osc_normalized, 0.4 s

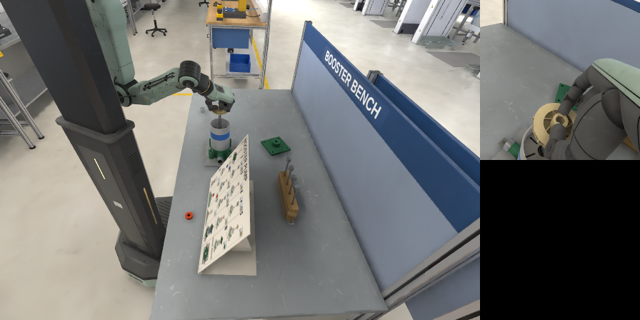R 241 -313 259, 25 19 -95, 67 -74 3, 7, tips 23 37 128, 24 72 131, 8 54 76, -14 51 67. Base. Camera -569 -734 808, 68 26 -68, 40 -92 4

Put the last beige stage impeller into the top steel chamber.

[0.006, 0.007, -0.139, 0.000, 0.000, 0.000, 1.00, -0.002, 0.013, -0.001, 0.001, -0.013, -0.003, 0.000, 0.000, 0.000, 0.000, 0.000, 0.000, 0.000, 0.000, 0.000]
